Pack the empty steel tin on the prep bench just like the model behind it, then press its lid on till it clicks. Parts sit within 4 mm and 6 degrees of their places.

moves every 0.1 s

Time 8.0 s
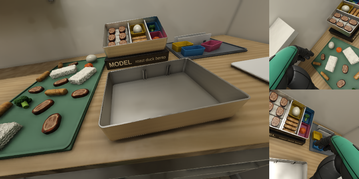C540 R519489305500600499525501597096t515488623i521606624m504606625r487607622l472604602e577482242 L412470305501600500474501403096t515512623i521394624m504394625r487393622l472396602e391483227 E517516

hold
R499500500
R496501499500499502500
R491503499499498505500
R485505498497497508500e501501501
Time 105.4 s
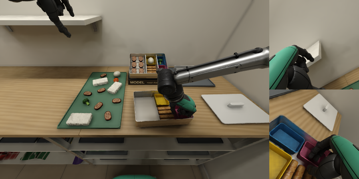C543 R549591308500600500599500510015t515532624i524562626m507562625r490540566l479540559e594505279 L444510343500582557503557418048t515496624i515410625m506456574r490460566l478461559e380523253 E500534

R499498500 L500501501500499500500t500498500i500502500
R499491500 L499508506497498500500t500497500i500503500m500500499r500500499
R500483500 L499518511495497500500t500499500i500501500m499500500r500499500
R500474500 L499529516492496500500m500500501
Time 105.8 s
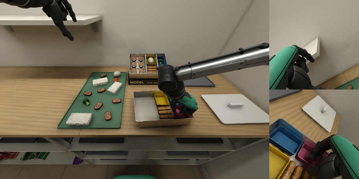C543 R549587308500600500599500510015t515532624i524562626m507562625r490540566l479540559e594504278 L443515346499585553506553415045t515495624i515412625m506457574r490460566l478461559e381523255 E500534

R500470499500499500500 L499538519490494500500m500500501r500500501
R500469499500495498500 L498545522488493499500
R499470499500491496500 L498550523487493498500e509507517
R499465500501486494500e500482487 L497553525487493498500e511506518
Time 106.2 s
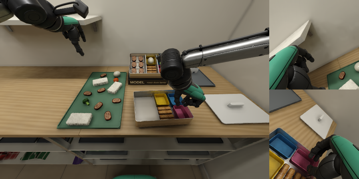C543 R549574308504600500598496519015t515532624i524562626m507562625r490540566l479540559e596499274 L442534354496593537515537408046t515495624i515411625m506457575r490460566l478461559e385525261 E500534

R498457499502482493500e501480483 L497554525487492498500e512507519
R498448499503478492500e504480479 L497553525487492498500
R499444498504476491500e506481475 L498554524487492497500
R499441498504476491500 L498552524487492497500
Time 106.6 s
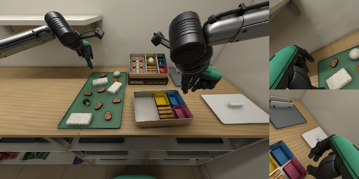C543 R549553308514599508586484548015t515532624i524562626m507562625r490540566l479540559e598491265 L441557364497598518526518405046t515495624i515411625m506457575r490460566l478461559e390529270 E500534

R499441497505475491500 L497551523488493497500
R500441497506475491500 L497545520490494497500
R500441498507475492500e518497469 L498538516492495497500
R500441500508475493500 L499528511494496498500
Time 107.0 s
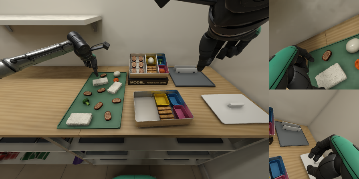C543 R549528308520595523561470573015t515532624i524562626m507562625r490540566l479540559e604488253 L440575371501600503535503406046t515495624i515411625m506457575r490460566l478461559e397534277 E500534

R501443504509475494500e522514482 L499521507495497499500
R504453517509475494500e524527497 L499511503498498499500
R507465533509475495500e524534504 L500504501
R510482547509475496500e523538503
